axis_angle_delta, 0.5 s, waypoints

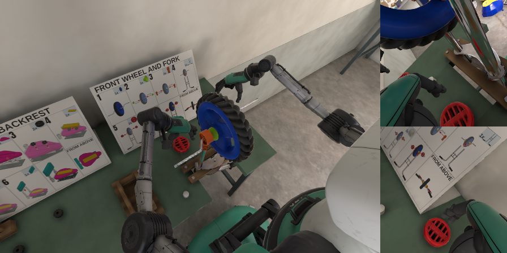R 582 -242 101, -11 12 -99, 85 52 -4, 81, tips 15 1 125, 24 99 126, 6 95 126, -10 40 65, -22 39 59. L 522 46 69, 0 0 -100, 21 98 0, 83, tips 15 2 124, 24 -96 127, 6 -96 125, -10 -40 66, -21 -39 60. Base. Camera 191 276 804, 42 -34 -84, -56 -83 5

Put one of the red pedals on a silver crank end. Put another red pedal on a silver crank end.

right position: 3.8 2.3 -2.7; rotation: -0.65 -0.73 0.19 9.8; gripper: 8.3; thumb: 0.0 -0.3 -0.1; index: 0.0 -0.3 -0.1; middle: 0.0 0.0 -0.1; ring: 0.0 0.0 0.1; little: 0.0 0.0 0.0
left position: 0.0 0.0 -0.1; rotation: 0.35 -0.45 -0.82 0.5; gripper: 8.4; thumb: 0.0 0.1 0.0; index: 0.0 -0.3 -0.1; middle: 0.0 0.0 0.0; ring: 0.0 0.0 0.0; little: 0.0 0.0 -0.1
base: 0.0 0.0 0.0
